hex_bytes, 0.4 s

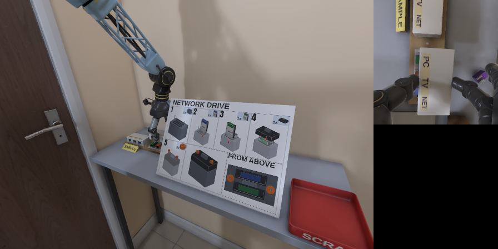R -148 329 748, -16 97 16, 52 -6 85, 52, tips 0 -39 175, 30 95 177, 0 36 177, -30 94 176. Camera 412, -3 37 93, 100 8 0

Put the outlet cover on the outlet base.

7E37168988008007FFC11800800800800800800800800800800800800
